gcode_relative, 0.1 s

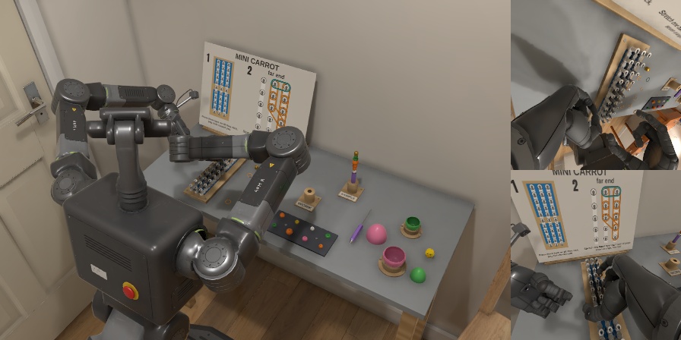R 465 131 107, 29 50 -82, 86 -50 0, 44, tips 15 6 121, 15 87 121, 7 44 74, -10 41 66, -21 39 60. L 464 185 73, -55 -84 -5, -14 3 99, 0, tips 17 -40 106, 19 -52 107, 6 -44 68, -10 -42 60, -22 -40 55. Base. Camera -419 -680 1132, 59 42 -69, 54 -84 -5

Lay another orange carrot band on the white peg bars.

T1 G91 G1 X0.4 Y0.4 Z1.9 A1.3 B1.5 C-1.0 S44.8
T2 G91 G1 X0.2 Y1.5 Z8.7
T2 M100 (thumb) 0.5 1.3 0.3
T2 M100 (index) -0.2 -1.3 -0.2
